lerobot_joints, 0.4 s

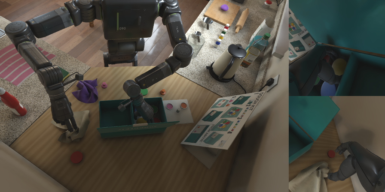R joints 82 66 -77 97 73 -61 24, 533 -345 182, 1 1 -100, 98 18 1, 74, tips 15 2 125, 24 91 126, 6 91 125, -10 40 66, -21 39 60. L joints 83 2 -101 72 52 -91 121, 549 -10 60, 6 -6 -100, -71 -70 0, 62, tips 15 -8 124, 24 -85 126, 6 -85 125, -10 -41 65, -22 -40 59. Torso joints 393. Base. Camera 926 -199 988, -49 22 -85, 22 97 12
{"right_j1.pos": 81.8, "right_j2.pos": 66.0, "right_j3.pos": -76.8, "right_j4.pos": 97.3, "right_j5.pos": 73.4, "right_j6.pos": -61.0, "right_j7.pos": 23.5, "right_grip.pos": 77, "right_thumb_x.pos": 14.9, "right_thumb_y.pos": 2.3, "right_thumb_z.pos": 124.5, "right_index_x.pos": 24.1, "right_index_y.pos": 91.1, "right_index_z.pos": 125.9, "right_middle_x.pos": 6.3, "right_middle_y.pos": 91.4, "right_middle_z.pos": 125.1, "right_ring_x.pos": -9.9, "right_ring_y.pos": 40.0, "right_ring_z.pos": 66.1, "right_little_x.pos": -21.5, "right_little_y.pos": 38.8, "right_little_z.pos": 59.7, "left_j1.pos": 83.5, "left_j2.pos": 1.8, "left_j3.pos": -101.3, "left_j4.pos": 71.9, "left_j5.pos": 52.4, "left_j6.pos": -90.8, "left_j7.pos": 120.9, "left_grip.pos": 64, "left_thumb_x.pos": 14.8, "left_thumb_y.pos": -8.3, "left_thumb_z.pos": 124.3, "left_index_x.pos": 24.1, "left_index_y.pos": -85.2, "left_index_z.pos": 125.6, "left_middle_x.pos": 5.9, "left_middle_y.pos": -84.6, "left_middle_z.pos": 125.4, "left_ring_x.pos": -9.7, "left_ring_y.pos": -40.6, "left_ring_z.pos": 65.0, "left_little_x.pos": -21.6, "left_little_y.pos": -39.6, "left_little_z.pos": 58.7, "t1.pos": 393.3, "forward.pos": 0.0, "left.pos": 0.0, "turn_left.pos": 0.0}

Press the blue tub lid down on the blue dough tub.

{"right_j1.pos": 81.8, "right_j2.pos": 66.0, "right_j3.pos": -76.8, "right_j4.pos": 97.3, "right_j5.pos": 73.4, "right_j6.pos": -61.0, "right_j7.pos": 23.5, "right_grip.pos": 77, "right_thumb_x.pos": 15.0, "right_thumb_y.pos": 2.3, "right_thumb_z.pos": 124.5, "right_index_x.pos": 24.0, "right_index_y.pos": 90.5, "right_index_z.pos": 125.8, "right_middle_x.pos": 6.2, "right_middle_y.pos": 90.7, "right_middle_z.pos": 125.2, "right_ring_x.pos": -10.0, "right_ring_y.pos": 39.9, "right_ring_z.pos": 65.7, "right_little_x.pos": -21.4, "right_little_y.pos": 38.8, "right_little_z.pos": 59.6, "left_j1.pos": 84.9, "left_j2.pos": 2.3, "left_j3.pos": -100.1, "left_j4.pos": 73.1, "left_j5.pos": 53.2, "left_j6.pos": -92.3, "left_j7.pos": 120.3, "left_grip.pos": 64, "left_thumb_x.pos": 14.7, "left_thumb_y.pos": -8.0, "left_thumb_z.pos": 124.3, "left_index_x.pos": 24.1, "left_index_y.pos": -85.6, "left_index_z.pos": 125.6, "left_middle_x.pos": 5.9, "left_middle_y.pos": -84.8, "left_middle_z.pos": 125.4, "left_ring_x.pos": -9.7, "left_ring_y.pos": -40.6, "left_ring_z.pos": 65.5, "left_little_x.pos": -20.7, "left_little_y.pos": -38.6, "left_little_z.pos": 60.0, "t1.pos": 393.3, "forward.pos": 0.0, "left.pos": 0.0, "turn_left.pos": 0.0}
